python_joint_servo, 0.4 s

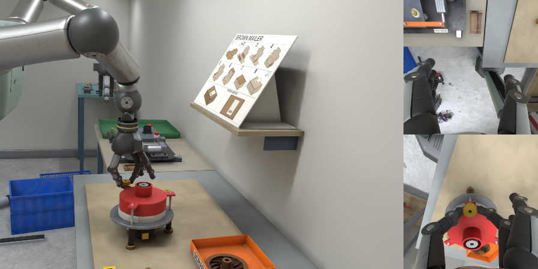R joints 108 37 -117 119 -69 4 134, 451 -171 155, 1 0 -100, 81 59 1, 25, tips 0 -23 145, 23 78 145, 0 19 147, -23 84 143. L joints -8 132 7 126 -60 30 -130, 398 392 312, 0 0 -100, 0 -100 0, 126, tips 0 76 145, 23 -74 147, 0 -74 147, -23 -74 147. Torso joints 824. Base. Camera 372 -1280 572, 25 94 -23, 97 -24 8
right.servo_j([1.879, 0.640, -2.045, 2.080, -1.203, 0.069, 2.339])
right.gripper.move(0.025)
right.move_thumb(0.000, -0.023, 0.145)
right.move_index(0.023, 0.078, 0.145)
right.move_middle(0.000, 0.019, 0.147)
right.move_ring(-0.023, 0.084, 0.143)
left.servo_j([-0.140, 2.300, 0.128, 2.203, -1.052, 0.531, -2.262])
left.gripper.move(0.126)
left.move_thumb(0.000, 0.076, 0.145)
left.move_index(0.023, -0.074, 0.147)
left.move_middle(0.000, -0.074, 0.147)
left.move_ring(-0.023, -0.074, 0.147)
torso.move(0.824)
base.move(0.000, 0.000, 0.000)

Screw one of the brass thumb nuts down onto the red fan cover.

right.servo_j([1.925, 0.613, -2.108, 2.088, -1.153, 0.081, 1.447])
right.gripper.move(0.030)
right.move_thumb(0.000, -0.025, 0.145)
right.move_index(0.023, 0.091, 0.138)
right.move_middle(0.000, 0.022, 0.146)
right.move_ring(-0.023, 0.094, 0.137)
